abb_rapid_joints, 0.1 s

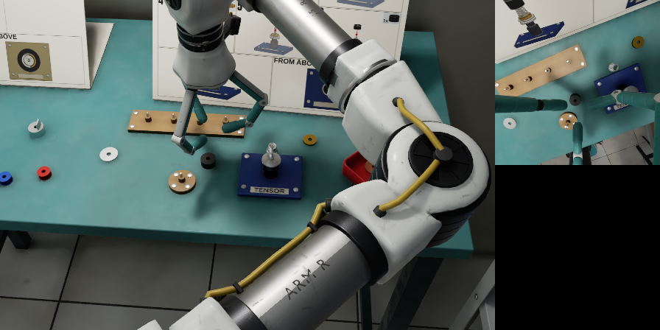R joints 102 58 -87 92 -87 98 3, 559 -299 932, 0 -1 -100, -87 -50 1, 34, tips 0 -24 167, 20 12 167, -20 12 167. Torso joints 264. Base. Camera -38 -342 1622, 62 -1 -78, -4 -100 -1
MoveAbsJ [102.3,58.4,-86.9,91.5,-87.3,98.3,3.3], vmax, fine, tool0;
g_MoveTo 34.0;
Set_thumb [0.0,-23.6,167.0];
Set_index [20.0,11.8,167.3];
Set_middle [-20.1,12.0,167.2];
Set_torso [264.0];
Set_base [0.0,0.0,0.0];

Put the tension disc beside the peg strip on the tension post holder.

MoveAbsJ [99.8,51.3,-86.8,91.9,-87.8,95.7,-1.8], vmax, fine, tool0;
Set_thumb [0.0,-22.8,167.0];
Set_index [19.6,11.4,167.1];
Set_middle [-19.7,11.7,167.1];
